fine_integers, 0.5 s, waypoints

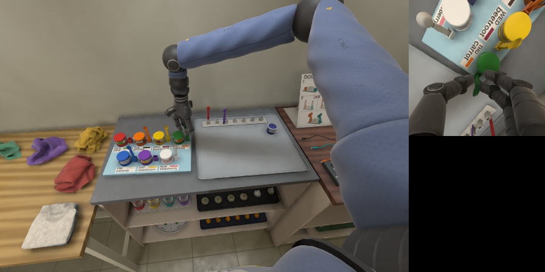R 772 -99 102, -1 -1 -100, 94 34 -2, 14, tips 0 -17 175, 15 23 178, -15 15 175. Base. Head -15 46. Camera 136 -26 721, 67 -18 -72, -26 -97 0
77197,-9858,10219,-18017,-25654,256,1380,0,-1729,17546,1517,2315,17754,-1517,1488,17526,0,0,0,-2650,8028

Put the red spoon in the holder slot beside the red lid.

77191,-9852,10234,-18017,-25655,255,1907,0,-2168,17664,1517,2015,17757,-1517,1975,17767,-3,1,2,-2647,8028
